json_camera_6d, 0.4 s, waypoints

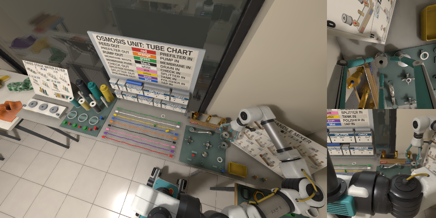R 453 177 940, 1 51 86, -83 48 -28, 61, tips 0 -37 199, 32 19 199, -32 19 199. Base. Camera 972, -1 -51 -86
{"arm": {"position": [0.453, 0.177, 0.940], "rotation": [0.552, 0.717, -0.425, -0.834, 0.478, -0.276], "gripper": 0.061, "thumb": [0.000, -0.037, 0.199], "index": [0.032, 0.019, 0.199], "middle": [-0.032, 0.019, 0.199]}, "base": [0.000, 0.000, 0.000]}

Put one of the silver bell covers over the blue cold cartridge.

{"arm": {"position": [0.455, 0.192, 0.966], "rotation": [0.557, 0.712, -0.427, -0.830, 0.485, -0.274], "gripper": 0.062, "thumb": [0.000, -0.037, 0.199], "index": [0.032, 0.019, 0.199], "middle": [-0.033, 0.019, 0.199]}, "base": [0.000, 0.000, 0.000]}
